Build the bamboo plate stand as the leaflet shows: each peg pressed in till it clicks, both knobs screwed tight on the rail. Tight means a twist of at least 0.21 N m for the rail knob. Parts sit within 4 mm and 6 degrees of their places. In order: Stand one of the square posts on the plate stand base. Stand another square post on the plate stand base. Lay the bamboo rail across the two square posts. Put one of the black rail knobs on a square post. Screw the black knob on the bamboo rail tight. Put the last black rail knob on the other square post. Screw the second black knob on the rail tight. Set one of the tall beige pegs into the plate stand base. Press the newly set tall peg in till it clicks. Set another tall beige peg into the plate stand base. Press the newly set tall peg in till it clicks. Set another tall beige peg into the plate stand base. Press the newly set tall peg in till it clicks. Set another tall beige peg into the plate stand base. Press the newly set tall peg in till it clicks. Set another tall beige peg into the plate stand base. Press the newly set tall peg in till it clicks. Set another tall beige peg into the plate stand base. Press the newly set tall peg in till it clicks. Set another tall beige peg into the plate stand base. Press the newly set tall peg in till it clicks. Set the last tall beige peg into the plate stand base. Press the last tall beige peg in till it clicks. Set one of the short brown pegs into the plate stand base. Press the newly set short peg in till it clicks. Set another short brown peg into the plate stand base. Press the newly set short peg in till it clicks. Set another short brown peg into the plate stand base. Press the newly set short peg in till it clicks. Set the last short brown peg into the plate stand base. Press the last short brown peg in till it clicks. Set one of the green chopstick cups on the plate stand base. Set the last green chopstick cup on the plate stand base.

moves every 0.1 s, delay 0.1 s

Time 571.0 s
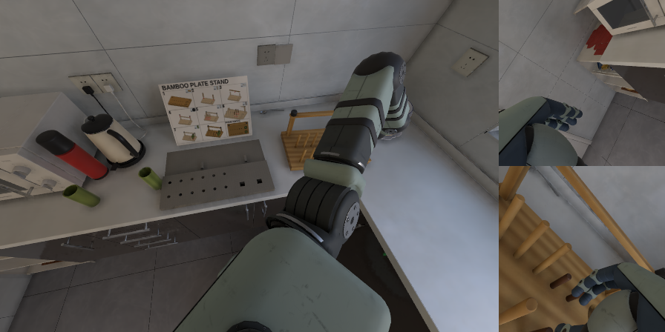C557 R605645377500600499507501600033t513516605i520562605m505562605r492534555e565547335 L356588208500600500599500488081t513510603i518411604m503411605r489410602e439506220 E452556

R500505499
R500511498501500500500
R500512498
R501511498
R500511498
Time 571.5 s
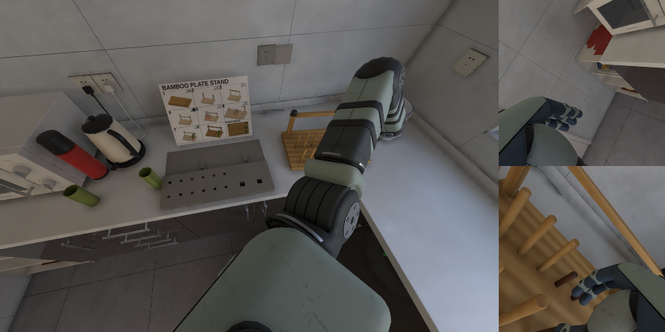C557 R604649377500600500507500600033t513516604i520562605m505562605r492534555e567550335 L356588208500600500599500488081t513510603i518411604m503411605r489410602e439506220 E452556

R500511498
R501513498
R501514498
R501511498
hold
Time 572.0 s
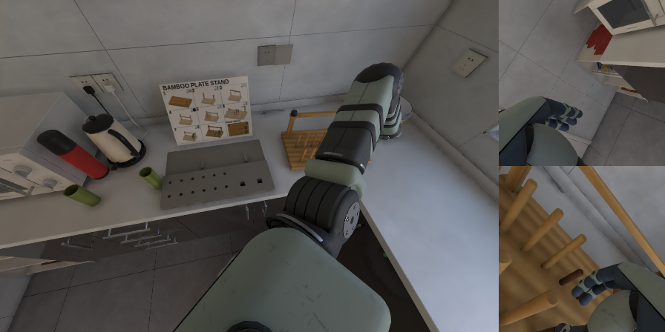C556 R605652378500600500507500600033t513517604i520562605m505562605r492534555e569552336 L357588209500600500599500488081t513510603i518411604m503411605r489410602e440506222 E452556

hold
hold
R502501498
R501491498t500499501e497490498
R501477499t500498501
R498466498t500498500i500502500m500502500
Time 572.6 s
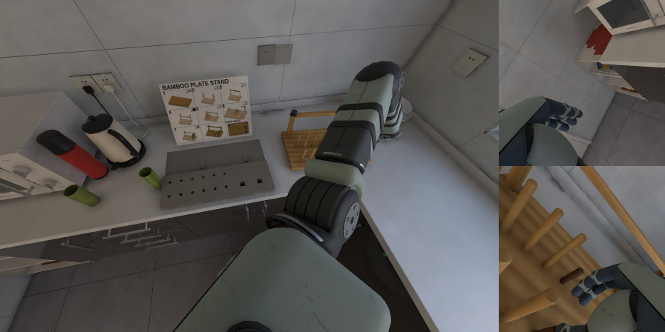C557 R604651377500600499507501600033t512517604i520562605m505562605r492534555e568551335 L356588208500600500599500488081t513510603i518411604m503411605r489410602e439506220 E452556

R489466497501498500500t500495500i500506500m500505500
R478472497500495500500t500492500i500509500m500508500
R465479497500492500500t500490500i500510500m500510500
R455484498500490500500t500489500i500511500m500511500
R450488497500489500500t500488500i500511500m500511500
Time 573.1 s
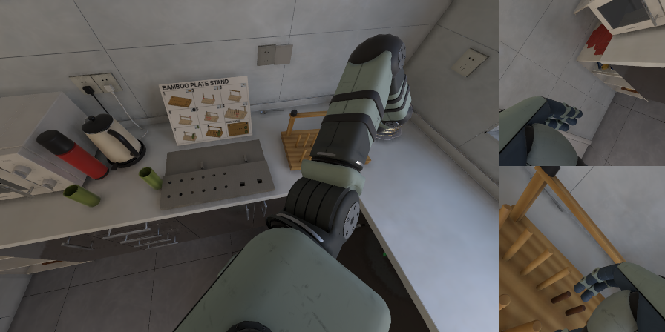C557 R595636376500600501500499600049t512509605i520571605m505570605r492534555e558539335 L356588208500600500599500488081t513510603i518411604m503411605r489410602e439506221 E452556

R447490496500488500500t500490500i500509500m500510500
R447491494500488500500
R447492494499488500500
R447494494499488500500
R447496493500488501500
